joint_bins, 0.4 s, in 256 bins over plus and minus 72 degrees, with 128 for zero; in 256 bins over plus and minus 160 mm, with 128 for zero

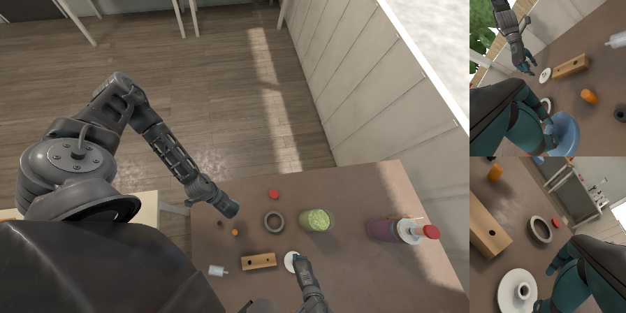R joints 28 67 -93 110 -20 -17 44, 309 -237 75, 26 -11 -96, 42 91 1, 27, tips 15 18 124, 15 76 126, 6 43 75, -10 40 66. L joints 41 60 -110 125 -12 -27 28, 229 108 134, 29 -2 -96, -11 99 -5, 6, tips 15 -31 124, 17 -59 125, 7 -45 63, -10 -43 56. Torso joints 583. Base. Head 52 69. Camera 195 44 921, 22 28 -93, 78 -62 0

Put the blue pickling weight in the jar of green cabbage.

128 128 128 128 128 128 128 72 128 128 128 128 128 128 128 128 128 128 128 128 149 102 126 126 161 115 116 0 128 128 128 128 128 128 128 128 128 128 128 128 128 128 128 128 128 128
